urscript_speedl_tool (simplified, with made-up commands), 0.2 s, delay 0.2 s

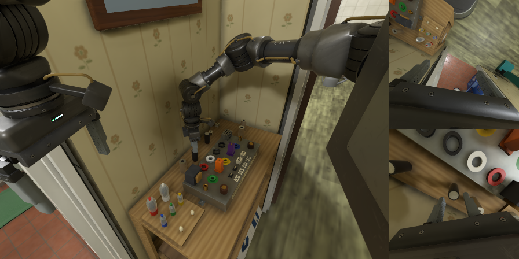R -38 579 679, 0 100 0, 20 0 -98, 43. L -202 218 205, 0 100 0, -28 0 -96, 110. Base. Camera 671, -3 58 82, 100 6 0

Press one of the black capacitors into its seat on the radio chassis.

right: speedl(in_tool([0.000, 0.000, 0.086, 0.03, -0.02, 0.00]), a=5)
right: rq_move(155)
left: speedl(in_tool([0.000, 0.000, 0.000, 0.00, 0.00, 0.00]), a=5)
left: rq_move(0)
set_base([0.000, 0.000, 0.00])
